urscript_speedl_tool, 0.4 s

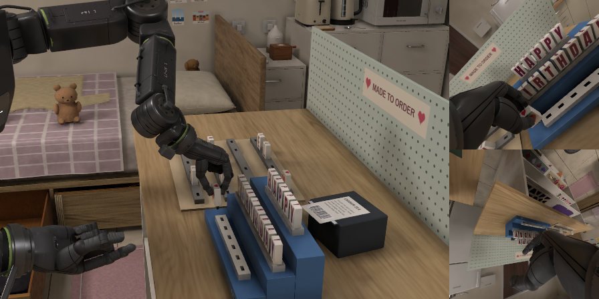R -130 402 648, 96 -25 13, 9 71 70, 29, tips 12 11 104, 12 68 105, 5 37 62, -9 34 56, -18 33 50. L -11 527 1064, 13 99 3, -97 14 -20, 9, tips 13 -26 105, 20 -49 105, 5 -48 106, -9 -35 47, -18 -35 43. Base. Camera 627, 0 38 92, 100 -1 0

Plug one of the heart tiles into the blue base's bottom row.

speedl(in_tool([-0.001, 0.000, 0.000, 0.00, 0.00, 0.00]), a=5) # right
rq_move(163) # right
set_thumb([0.000, 0.000, 0.000]) # right
set_index([0.000, 0.000, 0.000]) # right
set_middle([0.000, 0.000, 0.000]) # right
set_ring([0.000, 0.000, 0.000]) # right
set_little([0.000, 0.000, 0.000]) # right
speedl(in_tool([0.025, -0.016, 0.008, 0.00, 0.00, 0.00]), a=5) # left
rq_move(255) # left
set_thumb([0.000, 0.000, 0.000]) # left
set_index([0.000, 0.000, 0.000]) # left
set_middle([0.000, 0.000, 0.000]) # left
set_ring([0.000, 0.000, 0.000]) # left
set_little([0.000, 0.000, 0.000]) # left
set_base([0.000, 0.000, 0.000])
